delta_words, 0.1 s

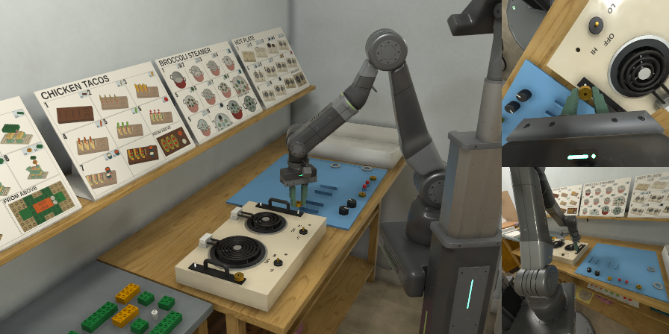R 131 722 1388, 0 100 0, -96 0 -29, 26. Base. Camera 830, -1 39 92, 100 3 0

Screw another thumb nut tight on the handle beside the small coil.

R down 5 close 25
